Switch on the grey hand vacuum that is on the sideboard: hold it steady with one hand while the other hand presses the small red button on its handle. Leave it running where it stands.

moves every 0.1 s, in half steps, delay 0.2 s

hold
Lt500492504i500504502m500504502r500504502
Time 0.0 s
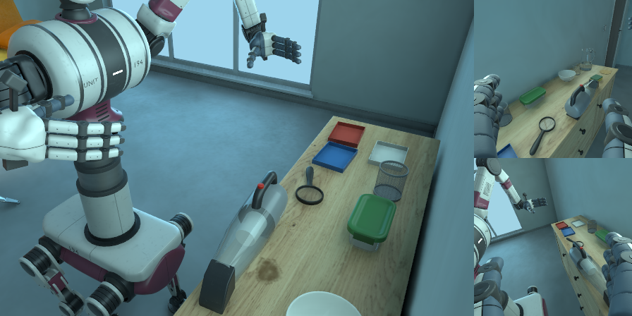C533 R438572390563518575574515434126t500425645i523574647m500574647r477574647e328582372 L527592532523512404404516479126t500576645i523426647m500426647r477426647e483517559

Lt500462511i500519507m500519507r500519507
Lt500428507i500542510m500542510r500542510
Lt500403490i500554508m500554508r500554508
Lt500412476i500549503m500549503r500549503
hold
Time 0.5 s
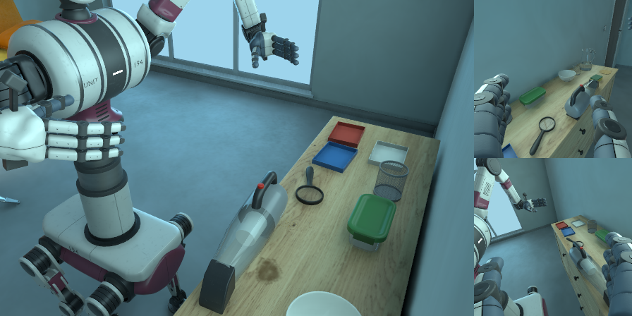C533 R438572390563518575574515434126t500425645i523574647m500574647r477574647e328582372 L527592532523512404404516479091t500550654i523442653m500442653r477442653e483517559

Lt500474485i500509499m500509499r500509499
L500500500t500489493i500504498m500509499r500504498
Lt500496496i500505492m500524490r500505492
Lt500509500i500509475m500523472r500508475
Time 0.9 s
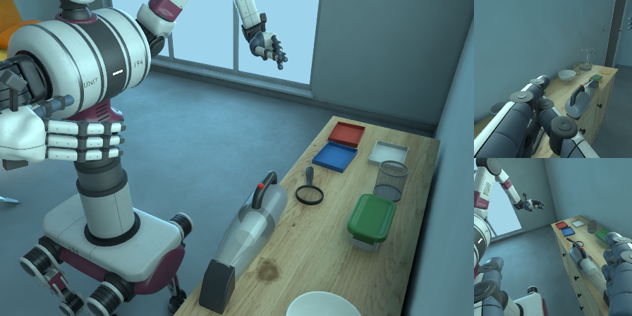C533 R438572390563518575574515434126t500425645i523574647m500574647r477574647e328582372 L527592532523512404404516479000t500482644i523487656m500471658r477487656e483517559

Lt500514500i500502459m500519457r500502459
Lt500515500i500495463m500513459r500496463
Lt500515502i500491476m500513468r500491476
Lt500508499m500504482
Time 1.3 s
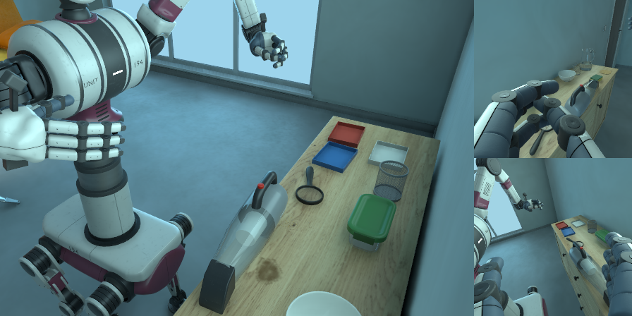C533 R438572390563518575574515434126t500425645i523574647m500574647r477574647e328582372 L527592532523512404404516479000t500484643i523498641m500475650r477497641e483517559

Lt500507500i500496497r500496496
Rt500501500i500499500m500499500r500499500 Lt500504500i500498498m500500496
R508512501496500500500t500505500i500495500m500495500r500495500 L494504489504500502500t500502501i500499499m500501498
R520532505487500499500 L487508470507498503500t500501501
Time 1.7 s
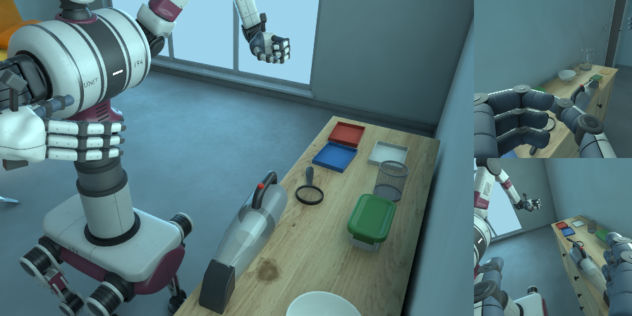C533 R438572390563518575574515434126t500425645i523574647m500574647r477574647e328582372 L527592532523512404404516479000t500498643i523490609m500487611r477490609e483517559

R537558506478498499500t500504500i500496500m500496500r500496500 L480514447512496508500
R549578509470498499500t500503500i500496500m500496500r500496500 L473520428519494511500t500500501
R557588510465498499500t500503500i500496500m500496500r500496500 L468524420521494512500t500499501m500501499
R559590511465498499500t500503500 L467524417522494510500
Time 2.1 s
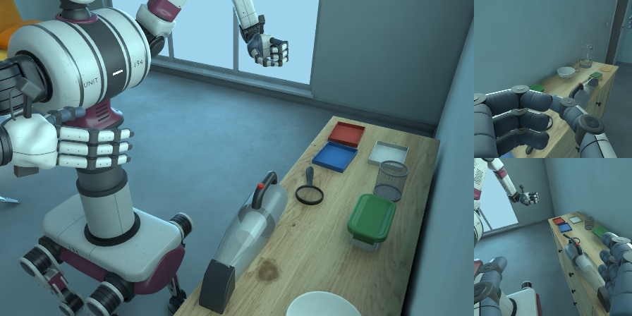C533 R441577391563522574574511433122t500429645i523569647m500569647r477569647e331581370 L526593528524516404404515478000t500501644i523489608m500488609r477489608e480516552

R558590513465498499500t500501500i500501500m500501500r500501500 L469524418522494510500
R559590516463498499500t500505501i500498500m500498500r500498500 L469526418523492513500
R559588516463498499500t500501499i500500499m500500499r500500499 L469526418523492513500
R560590514463498499500t500505501i500497500m500497500r500497500 L469526418521494512500
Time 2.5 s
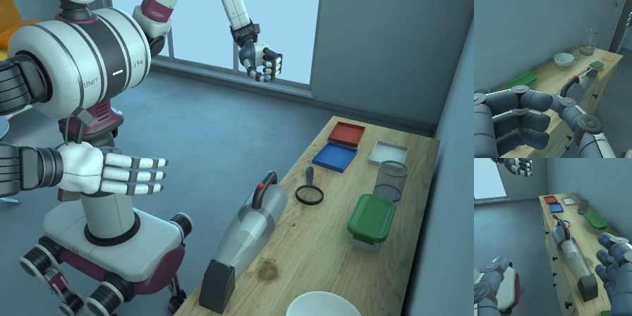C533 R455598394562541567576492435115t500433646i523565647m500565647r477565647e340580367 L519599509526535410404510475000t500500645i523489608m500489608r477489608e471512533

R560590514464498497500t500499500i500501500m500501500r500501500 L471528419521494512500e429494448
R561588517466500498500t500499499i500501500m500501500r500501500 L472528417522494510500e438482487
R560588518465500499500e569504489 L471528419522494510500e451478506
R560588518463498499500t500499499e574504492 L473528420521494512500e467482514
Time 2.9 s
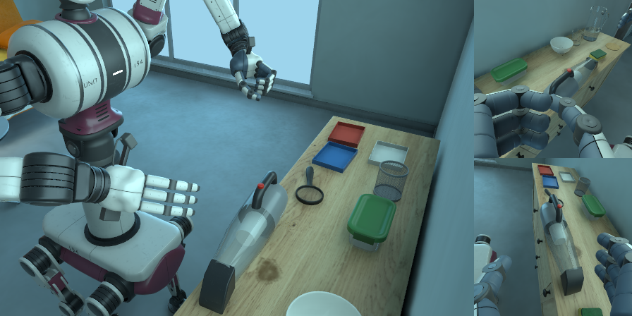C533 R467618397561556556577474442111t500436646i523564647m500564647r477564647e352580364 L513605491527551418404505471000t500500645i523489608m500489608r477489608e456511516

R558582518466498498500e574500496 L478528422521494512500e484488517
R552572515470500499500e572496500 L481526430517494510500e499492517
R543558513474500499500 L484520444515496507500e510496516
R533544510481500498500 L488516459511498505500e517498516
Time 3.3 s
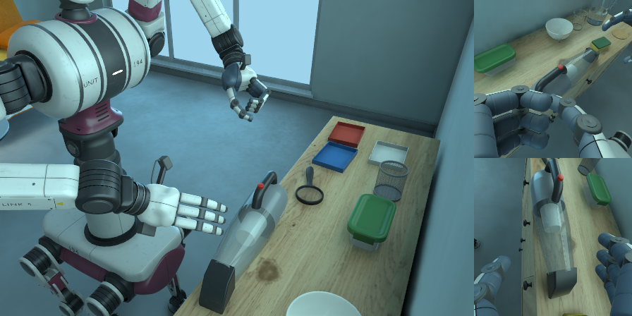C533 R480637401561567541577459452113t500434645i523565647m500565647r477565647e368581362 L507612474526565429405501467000t500500645i523489608m500489608r477489608e449508518

R519528506489500499500 L494510475507498503500e517500512
R508512501496502500500 L498504490
hold
hold
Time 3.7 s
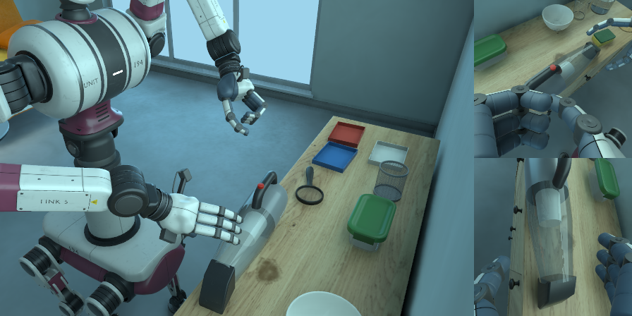C533 R487646403562572532577452458113t500434645i523565647m500565647r477565647e379580363 L505616465525572435406500465000t500500645i523489608m500489608r477489608e451507521

R502502501t500501500 L501502498
R511516509t500505500i500495500m500495500r500495500 L504510491e517506501
R520530518 L506516483e530510503
R535546525 L510526474
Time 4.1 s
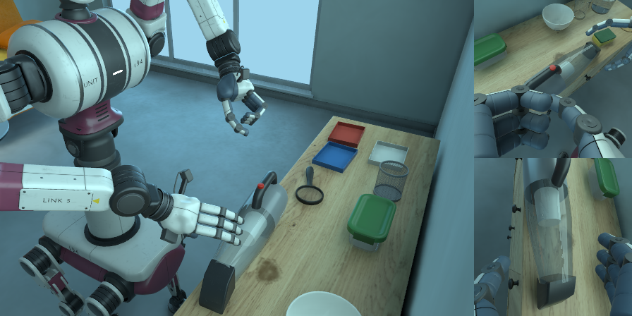C533 R487647403562572531577452458113t500434645i523565647m500565647r477565647e379580363 L505616464525572435406500465000t500500645i523489608m500489608r477489608e451507521

R547556528t500502500i500496500m500496500r500495500 L512532468e532524477
R547556526498500499500t500502500i500495500m500495500r500495500 L511532466e537526482
R540548523t500502500 L513532466e532526477
R529538518t500503500i500495500m500495500r500495500 L511530470499502502500e528526478
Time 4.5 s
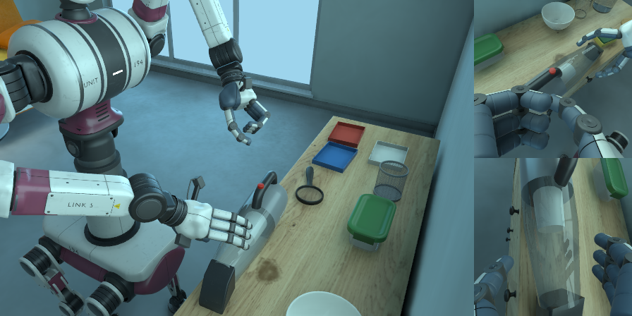C533 R493654408562572531577452458104t500439645i523560647m500560647r477560647e389583365 L506620460524572435406500465000t500500645i523489608m500489608r477489608e458511518

R522528510t500503500i500495500m500495500r500495500 L509526471e529524485
R513516506t500503500i500495500m500495500r500495500 L507524475e522522486
Rt500504500i500495500m500495500r500495500 L507520479e513518482
Rt500504500i500495500m500495500r500495500 L506518483e506516481
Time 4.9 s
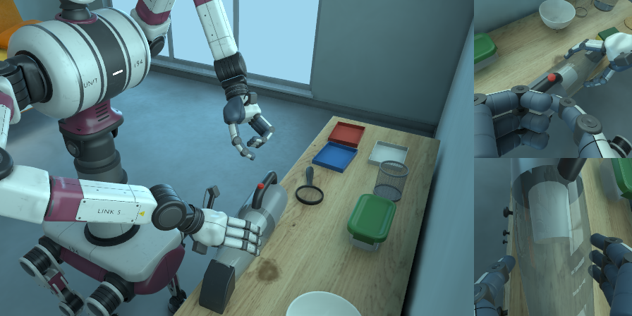C533 R501665412562572531577452458095t500441645i523554647m500554647r477554647e399588368 L509627452523573435406499466000t500500645i523489608m500489608r477489608e465516515

Rt500504500i500495500m500499500r500495500 L505514485e505512485
Rt500504500i500499500m500501500r500495500 L503514488e504512486
Rt500505500m500501500r500495500 L505508489e502508490
Rt500505500i500501500r500495500 L503508493e502508490
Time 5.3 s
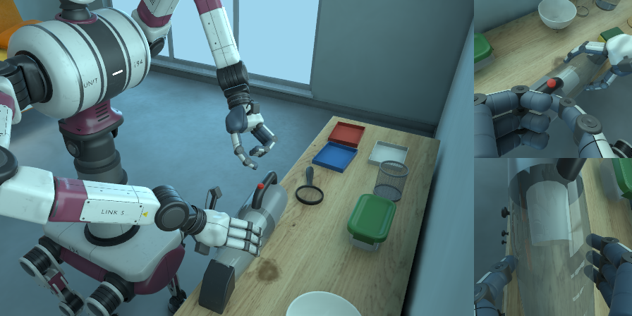C533 R502665413562572530577452458088t500445645i523550647m500551647r477548647e399588369 L510631448523573435406499466000t500500645i523489608m500489608r477489608e467520511

Rt500505500r500499500 L502506495e502506495
Rt500502500i500498500m500498500r500499500 L502504495e506504501
Rt500509500i500494500m500495500r500495500 L502502496e509502504
Rt500515500i500491500m500491500r500491500 L501502498e507502503
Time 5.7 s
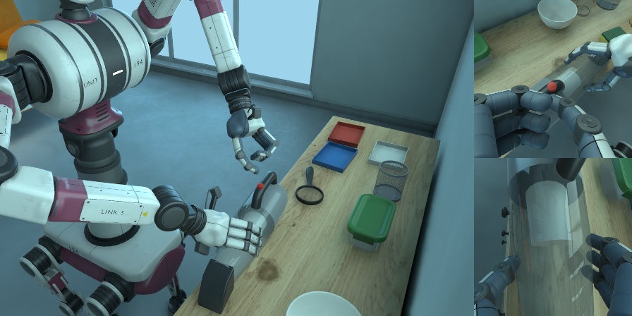C533 R502665413562572530577451458086t500448645i523550647m500551647r477545647e399588369 L511633447523572435406499466000t500500645i523489608m500489608r477489608e468522509

Rt500517499i500491500m500491500r500490499 Le502502501
Rt500518499i500490500m500491500r500489499
Rt500518499i500489500m500490500
L501498498
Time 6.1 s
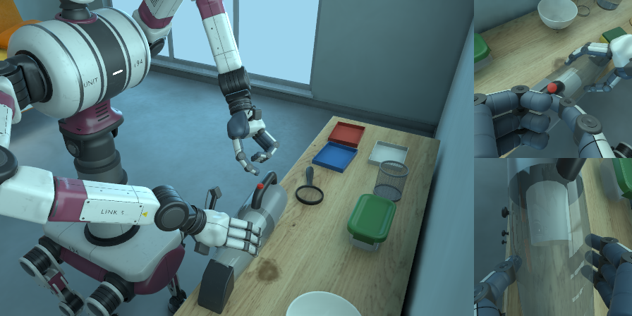C533 R501665413562572530577452458082t500450645i523549646m500549647r477545647e399588369 L511634446523572435406499466000t500500645i523489608m500489608r477489608e469522510

Rm500491500 L505500485
L508504473
L506510472
L505514480
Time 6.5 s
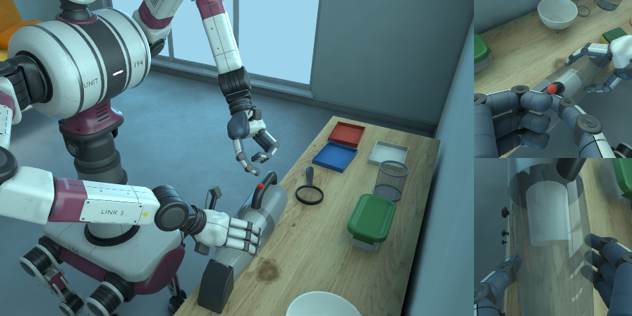C533 R502665413562572530577452458081t500450645i523548646m500549647r477544646e399588368 L512634445523572435406499466000t500500645i523489608m500489608r477489608e470523510

L502518490
L501522498e508514488
Le507510494
L502506501
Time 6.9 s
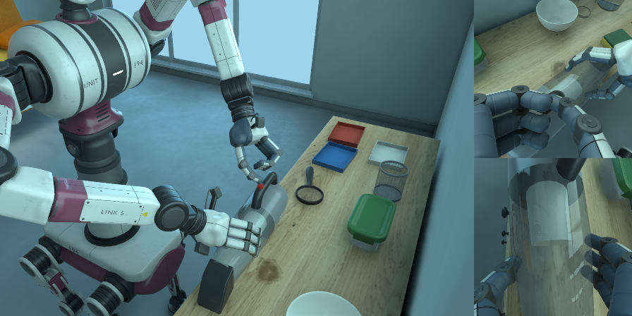C533 R502665413562572531577452458081t500450645i523548646m500549647r477544646e399588368 L513637440523573435406499466000t500500645i523489608m500489608r477489608e471526507

L502494501e509494515
R503502499 L500480504t500502501e507484527
L496474524e497476530
L487474538t500501500e489470530
